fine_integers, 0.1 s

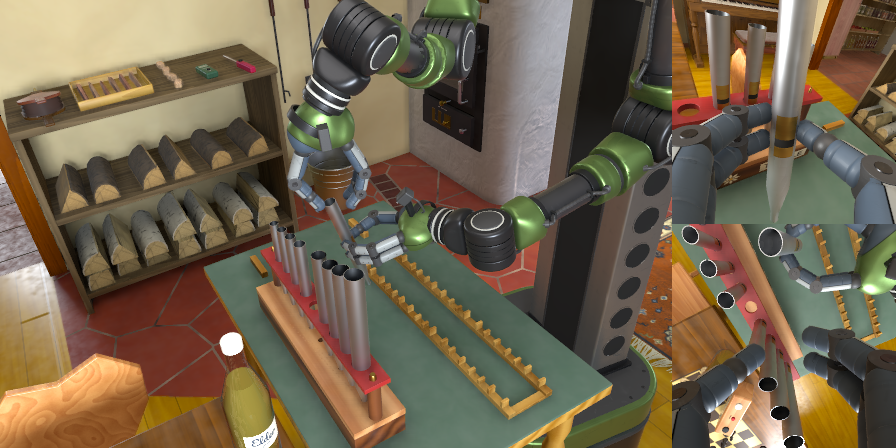R 569 173 324, -7 1 -100, -98 20 7, 29, tips 0 -23 145, 12 22 146, -12 22 147. L 520 98 181, 88 -41 -26, -39 -91 12, 16, tips 0 17 144, 12 -16 146, -12 -16 146. Base. Camera 781 863 767, -24 -79 -56, -93 35 -8
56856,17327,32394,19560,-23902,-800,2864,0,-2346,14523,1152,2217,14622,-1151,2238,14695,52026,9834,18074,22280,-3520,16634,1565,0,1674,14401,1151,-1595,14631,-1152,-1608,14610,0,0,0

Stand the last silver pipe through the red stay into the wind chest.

55400,13200,32359,17693,-25338,-999,2851,0,-2358,14557,1151,2277,14637,-1151,2264,14716,53654,11973,19711,20851,-3494,19604,93,0,341,13847,1152,-309,14137,-1151,-401,14168,7,-9,-4
